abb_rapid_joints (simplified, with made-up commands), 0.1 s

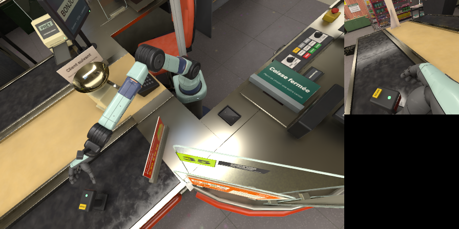R joints 49 38 5 62 -30 26 94, 580 -582 204, 73 -16 -66, -22 -98 -1, 86, tips 15 -4 125, 21 97 126, 4 97 125, -12 98 122, -28 97 106. Camera 754 -91 949, -46 -6 -89, 18 97 -16
MoveAbsJ [48.5,37.9,4.9,61.7,-29.7,25.7,93.8], v10, fine, tool0;
g_MoveTo 85.7;
Set_thumb [14.9,-3.5,124.6];
Set_index [21.0,97.2,125.7];
Set_middle [4.0,97.2,125.3];
Set_ring [-12.4,97.9,121.7];
Set_little [-27.9,97.1,106.1];

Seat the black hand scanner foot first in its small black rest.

MoveAbsJ [44.6,43.5,0.9,54.4,-31.1,29.2,98.1], v300, fine, tool0;
g_MoveTo 86.2;
Set_thumb [15.1,-4.1,124.2];
Set_index [21.0,97.1,125.8];
Set_middle [4.0,97.0,125.3];
Set_ring [-12.5,97.5,121.7];
Set_little [-28.2,98.6,105.9];
